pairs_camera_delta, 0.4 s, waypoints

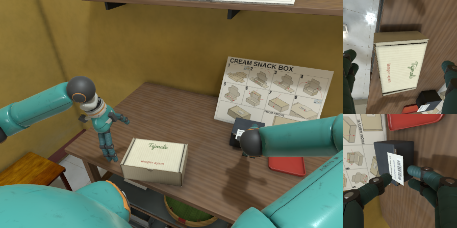R 281 94 784, 31 10 95, -22 97 -3, 24, tips 0 -21 145, 12 20 147, -12 20 146. L -177 84 759, 26 63 73, 20 -77 60, 126, tips 0 75 145, 12 -74 147, -12 -74 147. Base. Camera 676, -4 -80 -59

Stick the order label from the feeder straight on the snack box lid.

R: position x=+19 y=+12 z=+48 rotation rx=+4.5 ry=+1.3 rz=-1.4 thumb thumb_x=+0 thumb_y=+0 thumb_z=+0 index index_x=+0 index_y=+0 index_z=+0 middle middle_x=+0 middle_y=+0 middle_z=+0 | L: position x=+0 y=+0 z=+0 thumb thumb_x=+0 thumb_y=+0 thumb_z=+0 index index_x=+0 index_y=+0 index_z=+1 middle middle_x=+0 middle_y=+1 middle_z=+0 | base forward=+0 left=+0 turn_left=+0.0
